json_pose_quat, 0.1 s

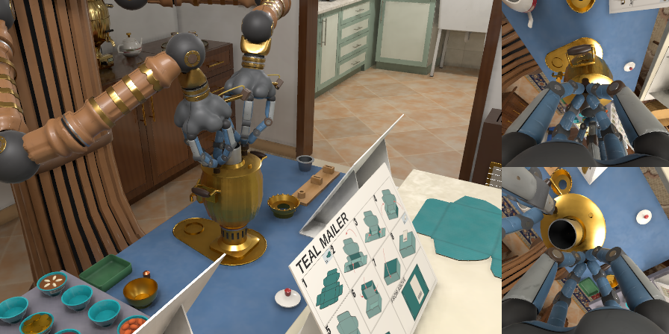R 641 -77 1005, 0 26 -97, 12 -96 -26, 7, tips 0 -13 176, 16 -3 178, 5 13 177, -15 4 177. L 640 57 1013, 0 -26 -97, 84 53 -14, 13, tips 0 16 179, 16 0 179, 0 -16 178, -16 0 179. Base. Camera 1306 -900 1504, -50 74 -45, 83 55 -2
{"right": {"position": [0.641, -0.077, 1.005], "rotation": [0.130, -0.990, -0.057, -0.006], "gripper": 0.007, "thumb": [0.000, -0.013, 0.176], "index": [0.016, -0.003, 0.178], "middle": [0.005, 0.013, 0.177], "ring": [-0.015, 0.004, 0.177]}, "left": {"position": [0.640, 0.057, 1.013], "rotation": [0.062, 0.473, 0.871, -0.115], "gripper": 0.013, "thumb": [0.000, 0.016, 0.179], "index": [0.016, 0.000, 0.179], "middle": [0.000, -0.016, 0.178], "ring": [-0.016, 0.000, 0.179]}, "base": [0.000, 0.000, 0.000]}

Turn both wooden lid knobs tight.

{"right": {"position": [0.641, -0.075, 0.998], "rotation": [0.128, -0.990, -0.052, -0.003], "gripper": 0.000, "thumb": [0.000, -0.010, 0.175], "index": [0.006, 0.000, 0.172], "middle": [0.000, 0.006, 0.173], "ring": [-0.005, 0.000, 0.172]}, "left": {"position": [0.641, 0.057, 1.012], "rotation": [0.037, 0.279, 0.952, -0.122], "middle": [0.001, -0.016, 0.178], "ring": [-0.016, 0.000, 0.178]}}
